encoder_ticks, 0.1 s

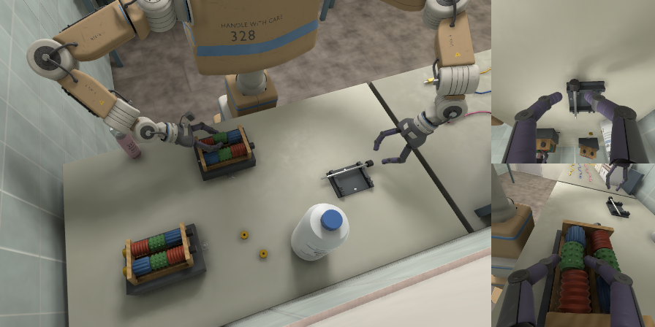R joints 74 79 -111 120 -20 24 122, 269 -213 79, 8 84 -53, 99 0 15, 36, tips 0 -29 146, 0 24 146. L joints 99 33 -126 62 -48 41 -50, 492 281 76, 0 -42 -91, 100 0 0, 34, tips 0 26 146, 0 -25 147. Torso joints 538. Base. Camera 766 -277 882, -42 14 -90, 32 95 0
2885,2945,782,3417,1824,2319,3439,36,0,-29,146,0,24,146,3176,2422,618,2757,1502,2513,1483,34,0,26,146,0,-25,147,538,0,0,2048

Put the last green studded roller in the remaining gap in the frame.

2890,2937,786,3409,1814,2324,3453,44,0,-28,146,0,34,147,3171,2420,619,2754,1505,2511,1484,28,0,22,145,0,-18,145,537,0,0,2048
